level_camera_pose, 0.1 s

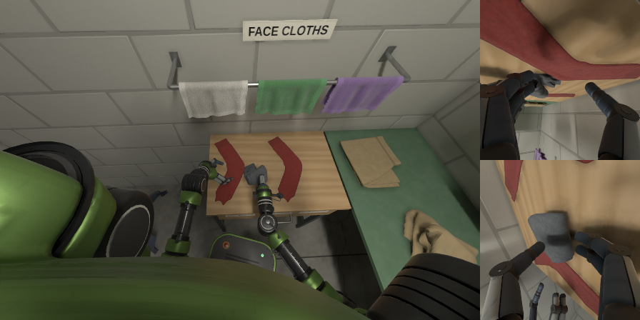R 98 783 318, -2 70 71, -1 71 -70, 46, tips 0 -32 145, 12 31 146, -12 31 147. L -75 768 377, 57 76 31, -42 -6 91, 79, tips 0 49 146, 12 -47 147, -12 -47 147. Base. Head 14 60. Camera 1638, 0 87 50, 100 0 0
R524696329498570571499571430046t500500500i500500500m500500500 L481692344557576531458494591079t500500500i500500500m500500500 B500500500 E500500

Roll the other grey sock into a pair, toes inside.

R523698332497567574503574433046i500501500
